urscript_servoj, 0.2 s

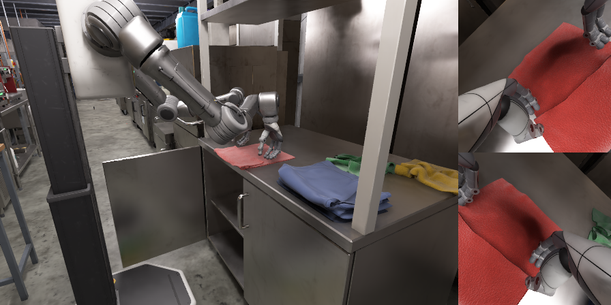R joints 40 16 -41 79 34 -92 40, 629 -96 902, -50 -5 -86, 86 9 -50, 27, tips 15 29 134, 25 72 135, 7 72 135, -11 73 131. L joints 34 13 -29 82 25 -97 30, 620 135 903, -50 6 -87, -86 9 50, 27, tips 15 -29 134, 25 -73 135, 6 -72 135, -11 -73 131. Torso joints 892. Base. Camera 15 -986 1280, 42 85 -32, 89 -45 -2
servoj([0.6932, 0.2812, -0.7143, 1.3869, 0.5877, -1.6130, 0.7030]) # right
rq_move(188) # right
set_thumb([0.015, 0.029, 0.134]) # right
set_index([0.025, 0.072, 0.135]) # right
set_middle([0.007, 0.072, 0.135]) # right
set_ring([-0.011, 0.073, 0.131]) # right
servoj([0.5897, 0.2214, -0.5106, 1.4286, 0.4278, -1.6966, 0.5261]) # left
rq_move(188) # left
set_thumb([0.015, -0.029, 0.134]) # left
set_index([0.025, -0.073, 0.135]) # left
set_middle([0.006, -0.072, 0.135]) # left
set_ring([-0.011, -0.073, 0.131]) # left
set_torso([0.892])
set_base([0.000, 0.000, 0.0000])

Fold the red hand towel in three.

servoj([0.6939, 0.2915, -0.7152, 1.4023, 0.5324, -1.5502, 0.7150]) # right
rq_move(166) # right
set_thumb([0.014, 0.024, 0.134]) # right
set_index([0.025, 0.078, 0.135]) # right
set_middle([0.007, 0.078, 0.135]) # right
set_ring([-0.011, 0.079, 0.131]) # right
servoj([0.5961, 0.2298, -0.5115, 1.4372, 0.3945, -1.6313, 0.5261]) # left
rq_move(164) # left
set_thumb([0.014, -0.023, 0.134]) # left
set_index([0.025, -0.079, 0.135]) # left
set_middle([0.006, -0.078, 0.135]) # left
set_ring([-0.011, -0.079, 0.131]) # left
